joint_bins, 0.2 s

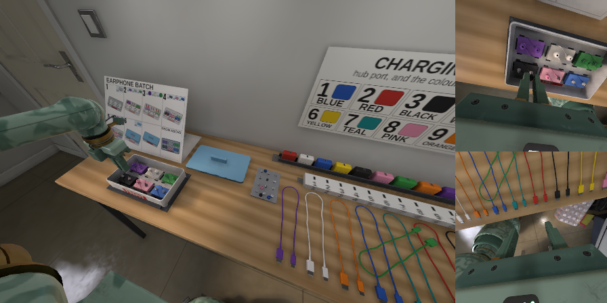R joints 121 108 -95 135 140 -128 74, 304 -439 931, 1 0 -100, 0 -100 0, 56. L joints 118 94 -112 113 117 -100 51, 393 484 847, 1 -1 -100, 0 -100 1, 8. Torso joints 219. Base. Camera 196 28 1255, 67 24 -70, 34 -94 0

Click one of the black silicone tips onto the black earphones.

128 128 128 128 128 128 128 130 126 135 131 121 127 126 115 14 128 128 128 128
